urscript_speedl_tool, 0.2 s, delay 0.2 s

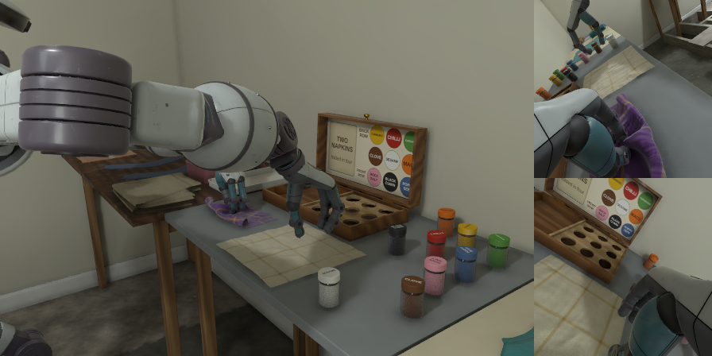R 88 397 963, -1 100 0, 86 1 52, 46, tips 21 25 153, 30 91 155, 6 92 155. L -125 478 1327, 2 100 -2, -57 3 82, 0, tips 22 -55 150, 30 -72 153, 6 -70 152. Base. Camera 497, -1 28 96, 100 4 0

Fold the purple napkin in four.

speedl(in_tool([0.000, 0.000, 0.000, 0.00, 0.00, 0.00]), a=5) # right
rq_move(156) # right
set_thumb([0.000, 0.000, 0.000]) # right
set_index([0.000, 0.000, 0.000]) # right
set_middle([0.000, 0.000, 0.000]) # right
speedl(in_tool([0.001, -0.012, 0.002, 0.00, 0.00, 0.00]), a=5) # left
rq_move(255) # left
set_thumb([-0.004, 0.030, 0.020]) # left
set_index([0.003, -0.028, 0.012]) # left
set_middle([-0.001, -0.005, 0.003]) # left
set_base([0.000, 0.000, 0.00])
